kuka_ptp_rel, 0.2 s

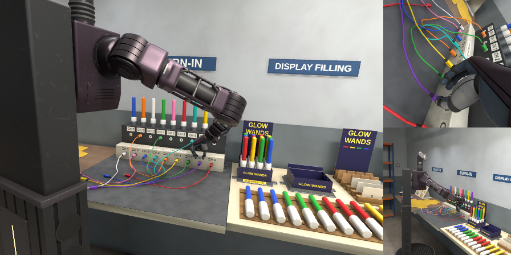R joints 53 51 -75 79 108 -52 -92, 492 -192 86, 23 3 -97, -13 99 -1, 20, tips 13 23 104, 20 55 105, 5 55 105, -8 33 55, -18 33 50. Torso joints 730. Base. Camera -379 -569 421, 88 43 -20, 45 -89 5

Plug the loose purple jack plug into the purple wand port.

PTP_REL {A1 -0.35, A2 -0.21, A3 0.07, A4 -0.33, A5 -0.05, A6 0.18, A7 -0.31}
GRIP(19.3)
SET_torso({t1 14.5})
